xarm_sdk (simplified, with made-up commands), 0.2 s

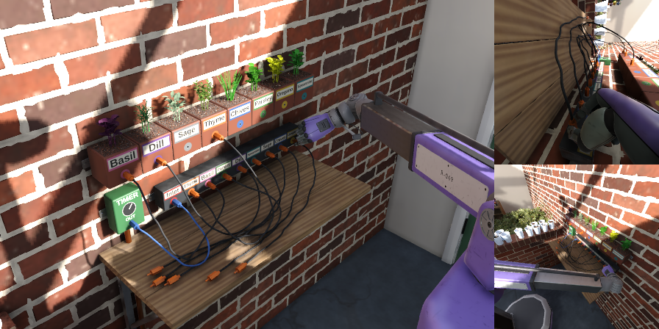R 811 -348 90, 76 -3 -65, 4 100 0, 0, tips 16 39 121, 17 62 122, 7 32 69, -8 29 64, -17 31 56. Base. Camera -27 817 878, 58 -62 -53, -73 -68 0
arm.set_servo_cartesian([810.8, -348.1, 89.9, -179.6, 49.3, 178.0])
arm.set_gripper_position(0)
arm.move_thumb(16.2, 39.4, 121.1)
arm.move_index(17.1, 61.7, 122.3)
arm.move_middle(6.8, 32.4, 69.4)
arm.move_ring(-8.1, 28.8, 64.1)
arm.move_little(-16.9, 30.6, 56.1)
base.move(0.0, 0.0, 0.0)

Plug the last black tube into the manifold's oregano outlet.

arm.set_servo_cartesian([817.4, -349.8, 89.2, -179.7, 49.3, 181.9])
arm.move_thumb(20.7, 67.2, 105.2)
arm.move_index(21.1, 32.5, 110.2)
arm.move_middle(6.8, 32.5, 69.2)
arm.move_ring(-7.9, 29.2, 63.2)
arm.move_little(-16.1, 30.6, 56.8)
base.move(0.1, 0.0, 0.0)
